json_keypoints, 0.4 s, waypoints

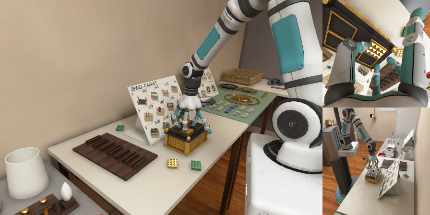R 415 -265 125, 0 0 -100, 54 84 0, 58, tips 0 -37 147, 102 -33 138, 22 31 147, -20 30 147, -97 -32 142. Base. Camera 221 559 518, 35 -87 -35, -92 -38 5
{"arm": {"points": [415.4, -265.0, 244.6, 394.2, -297.6, 124.5, 436.7, -231.9, 124.7], "thumb": [0.0, -37.1, 146.9], "index": [102.1, -33.3, 138.3], "middle": [22.3, 30.5, 146.7], "ring": [-20.5, 30.2, 146.5], "little": [-97.4, -32.1, 141.5]}, "base": [0.0, 0.0, 0.000]}

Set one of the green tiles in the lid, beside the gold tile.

{"arm": {"points": [364.4, -187.9, 241.8, 355.7, -230.8, 121.8, 373.4, -145.2, 121.8], "thumb": [0.0, -42.1, 146.9], "index": [110.7, -35.8, 131.8], "middle": [23.8, 33.0, 146.7], "ring": [-24.6, 34.2, 146.5], "little": [-111.6, -36.2, 130.6]}, "base": [0.1, -0.1, 0.000]}
